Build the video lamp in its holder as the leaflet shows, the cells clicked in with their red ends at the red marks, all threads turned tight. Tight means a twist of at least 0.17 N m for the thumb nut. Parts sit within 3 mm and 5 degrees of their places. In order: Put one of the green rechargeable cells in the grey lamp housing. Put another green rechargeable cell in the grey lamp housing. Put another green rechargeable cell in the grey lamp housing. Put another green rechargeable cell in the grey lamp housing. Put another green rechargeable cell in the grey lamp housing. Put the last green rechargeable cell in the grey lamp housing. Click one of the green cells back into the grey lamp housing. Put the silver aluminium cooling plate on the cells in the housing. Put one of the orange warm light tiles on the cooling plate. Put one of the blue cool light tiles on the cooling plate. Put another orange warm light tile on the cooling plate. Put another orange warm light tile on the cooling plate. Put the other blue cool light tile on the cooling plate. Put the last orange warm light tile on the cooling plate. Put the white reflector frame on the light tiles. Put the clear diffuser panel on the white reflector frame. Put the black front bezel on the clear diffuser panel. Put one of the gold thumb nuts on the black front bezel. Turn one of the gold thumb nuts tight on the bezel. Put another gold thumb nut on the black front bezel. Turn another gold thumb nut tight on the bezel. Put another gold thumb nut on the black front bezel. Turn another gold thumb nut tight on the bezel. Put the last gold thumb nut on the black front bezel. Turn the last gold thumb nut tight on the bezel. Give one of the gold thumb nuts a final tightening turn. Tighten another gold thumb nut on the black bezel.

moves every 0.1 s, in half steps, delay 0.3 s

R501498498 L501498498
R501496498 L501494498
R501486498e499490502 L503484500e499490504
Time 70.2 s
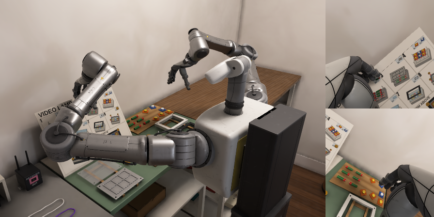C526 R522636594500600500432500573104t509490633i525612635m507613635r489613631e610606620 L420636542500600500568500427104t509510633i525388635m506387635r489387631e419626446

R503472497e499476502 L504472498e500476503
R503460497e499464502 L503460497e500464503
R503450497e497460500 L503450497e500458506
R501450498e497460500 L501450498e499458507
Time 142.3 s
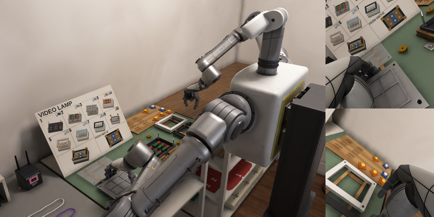C526 R541675614500600500423500564022t514524634i516578635m507547580r489544571e620564619 L461702488498600501577502436104t508517629i525380631m506380631r489380628e476644382

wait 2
Lt500496502m500503502r500503502
L501498498t501495503m500505503r500504503
Lt501495503m500505503r500505503
Lt500498501i500502501m500500499r500505502
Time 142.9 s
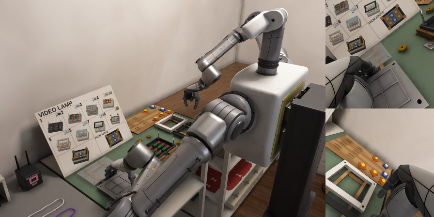C526 R541675614500600501423500564022t514524634i516578635m507547580r489544571e620564619 L461702488498600501577502436104t508517629i525380631m506381632r489380628e476644382

Lt500491501i500506502m500502499r500503501
Lt500483503i500510503m500504500r500504501
Lt500480503i500511503m500506501
Lt499482503m500506501r500505501
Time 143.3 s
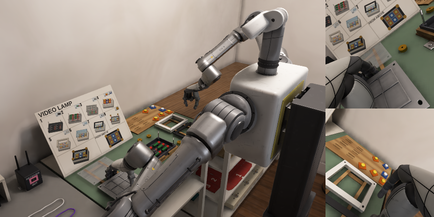C526 R541675614500600501423500564022t514524634i516578635m507547580r489544571e620564619 L461702488498600501577502436104t508514631i525382632m506383633r489384630e476644382

Lt499481503i499511503m500506501
Lt499482503
L501490498t499481503r500504501
L501480498t499481503
L501478498t499481503i500510503
L503486500t499482503
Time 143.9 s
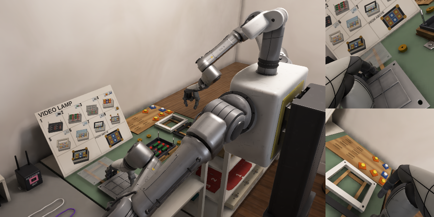C526 R541675614500600501423500564022t514524634i516578635m507547580r489544571e620564619 L461702488498600501577502436104t509512631i525384632m506385633r489384630e476644382

L503492500t499482503
Lt499482503m500507501
Lt499482503
L501490498t499482503
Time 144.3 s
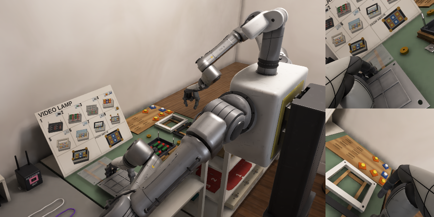C526 R541675614500600501423500564022t514524634i516578635m507547580r489544571e620564619 L461699488498600501577502436104t509511632i525383632m506384633r489384630e475643382

L503474500t499482503
L508452509t499482503m500506501
L516430524t499481503
L534426550t499481503e462508564
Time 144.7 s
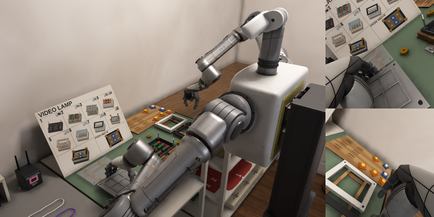C526 R541675614500600501423500564022t514524634i516578635m507547580r489544571e620564619 L461698488499600501577502436104t509512632i525384632m507384633r489384630e474642382

L557438582t499482503
L575458607t498482503
L584480620500498500500t498482503
L588494626t498482503
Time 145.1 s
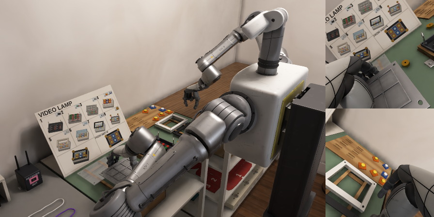C526 R541675613500600501423500564022t514524634i516578635m507547580r489544571e620564619 L466685495498600502577502437104t509512632i525384632m507384633r489384630e468645395

L589496624t498482503
L582496614501500498500t498481503i499510503e526536658
L569498598t498481503e527518630
L549504570t498481503e523512587
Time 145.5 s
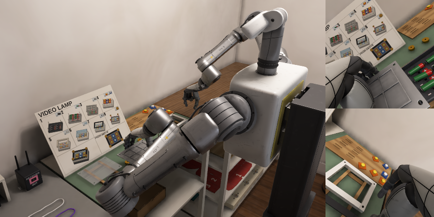C526 R541675614500600501423500564022t514524634i516578635m507547580r489544571e620564619 L482681521498600501578502438104t509512632i525384632m507384634r489384630e469661433

L529514537t498481503e516510543
L512516513t498482503
Lt498482503
Lt498481503
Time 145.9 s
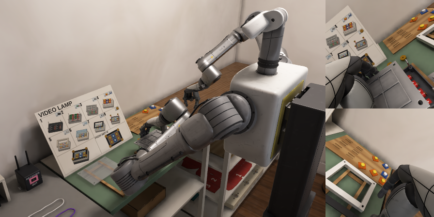C526 R541675614500600500423500564022t514524634i516578635m507547580r489544571e620564619 L496682540499600501578502438104t509512632i525384632m507384634r489384630e474664453

Lt498481503
Lt498481503
L500498500t498482503
L500498506t498482503
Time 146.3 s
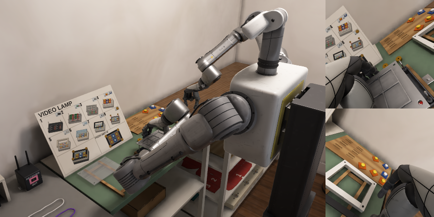C526 R541675614500600500423500564022t514524634i516578635m507547580r489544571e620564619 L496684541499600502578502438104t509512632i525384632m507384634r489384630e474665453

L500500513t498481503
L499502520t498481503r501504501
L499506520t498481503m500507501
L500508516t498482503
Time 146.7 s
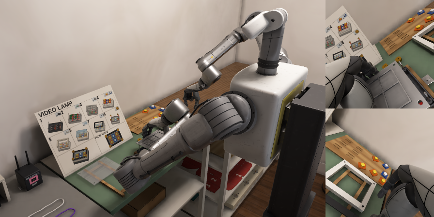C526 R541675614500600500423500564022t514524634i516578635m507547580r489544571e620564619 L496684543499600502578502438104t509512632i525384632m507384634r489384630e474665454

L501506508t498482503r500504501
L502502501t498481503
L500502497t498481503
L501504496t498481503
